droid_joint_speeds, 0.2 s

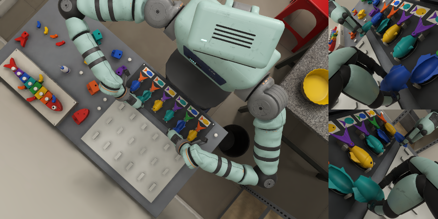R joints 72 72 -78 128 106 -47 -14, 363 -123 870, 0 0 -100, 0 100 0, 14, tips 13 20 104, 13 56 105, 6 37 53. L joints 45 55 -44 127 100 -78 2, 360 92 867, 0 -1 -100, -3 100 -1, 16, tips 13 -19 104, 13 -57 105, 5 -38 53. Torso joints 219. Base. Camera 368 40 1838, -7 -6 -100, -66 75 0

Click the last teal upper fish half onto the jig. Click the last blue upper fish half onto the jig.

[-0.13, 0.09, -0.08, 0.37, -0.66, 0.12, 0.55, 0.99, 0.000, 0.000, 0.000, 0.000, 0.000, 0.000, 0.000, 0.000, 0.000, -0.18, 0.05, -0.10, 0.36, -0.35, 0.04, 0.29, 1.00, 0.000, 0.000, 0.000, 0.000, 0.000, 0.000, 0.000, 0.000, 0.000, 0.000, 0.000, 0.000, 0.00]
